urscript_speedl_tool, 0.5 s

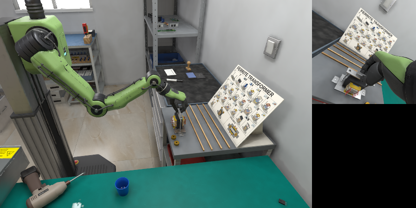R 111 561 813, 12 99 -1, 99 -12 3, 4, tips 13 39 124, 22 57 125, 8 59 126, -10 36 64. Base. Camera 1519, 0 54 84, 100 1 0

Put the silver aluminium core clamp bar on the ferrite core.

speedl(in_tool([0.000, 0.000, 0.008, 0.00, 0.00, 0.00]), a=5)
rq_move(255)
set_thumb([0.000, 0.000, 0.000])
set_index([0.000, 0.000, 0.000])
set_middle([0.000, 0.000, 0.000])
set_ring([0.000, 0.000, 0.000])
set_base([0.000, 0.000, 0.000])
